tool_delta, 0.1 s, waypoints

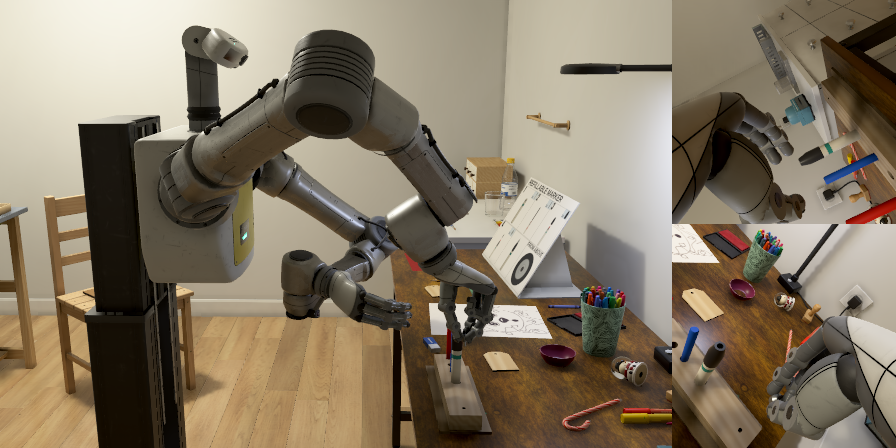R 219 450 1074, 0 100 0, 95 0 31, 1, tips 17 38 134, 26 58 136, 6 53 134, -11 46 60. L 122 472 1223, 98 21 4, -4 0 100, 42, tips 14 -22 134, 25 -80 135, 6 -80 135, -11 -80 131. Base. Camera 622, 0 23 97, 100 1 0

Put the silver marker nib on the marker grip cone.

R563523495500500500499t500513495i498491497m500497499r500499501 L499501501500500501501t500500500i500500500m500500500 B500499500
